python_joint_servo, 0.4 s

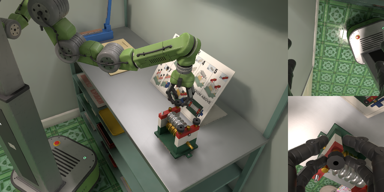R joints 75 21 50 43 116 152 126, 216 -705 159, 0 0 -100, 8 -100 0, 19, tips 19 -18 146, 18 17 146, -18 20 147, -18 -21 147. L joints 10 -38 95 61 74 -163 131, 418 256 161, 0 0 -100, -38 -92 0, 126, tips 18 74 147, 18 -74 147, -18 -74 147, -18 74 147. Torso joints 710. Base. Camera -535 -936 809, 68 36 -63, 48 -88 2
right.servo_j([1.310, 0.371, 0.868, 0.756, 2.028, 2.657, 2.206])
right.gripper.move(0.019)
right.move_thumb(0.019, -0.018, 0.146)
right.move_index(0.018, 0.017, 0.146)
right.move_middle(-0.018, 0.020, 0.147)
right.move_ring(-0.018, -0.021, 0.147)
left.servo_j([0.177, -0.669, 1.659, 1.067, 1.286, -2.850, 2.287])
left.gripper.move(0.126)
left.move_thumb(0.018, 0.074, 0.147)
left.move_index(0.018, -0.074, 0.147)
left.move_middle(-0.018, -0.074, 0.147)
left.move_ring(-0.018, 0.074, 0.147)
torso.move(0.710)
base.move(0.000, 0.000, 0.000)

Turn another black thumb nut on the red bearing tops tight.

right.servo_j([1.321, 0.469, 0.676, 0.885, 1.950, 2.748, 2.760])
right.move_index(0.018, 0.018, 0.146)
right.move_middle(-0.018, 0.011, 0.144)
right.move_ring(-0.018, -0.010, 0.144)
